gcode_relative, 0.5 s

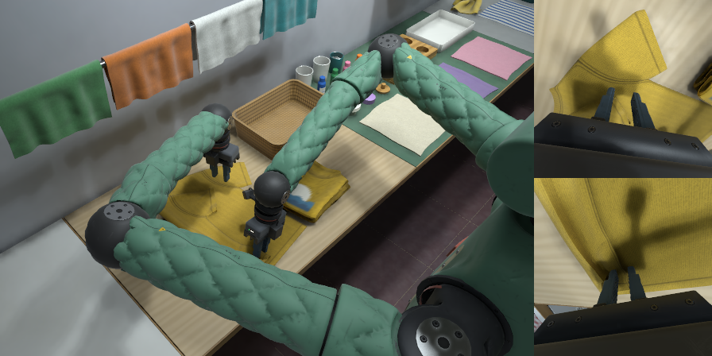R 569 109 21, -2 19 -98, 7 -98 -19, 18. L 828 20 57, -1 0 -100, -96 -29 1, 30. Base. Camera 63 620 1027, 48 -51 -71, -71 -70 2

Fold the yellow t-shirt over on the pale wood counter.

T1 G91 G1 X-1.0 Y8.0 Z1.5 A0.2 B-0.1 C0.0 S0.2
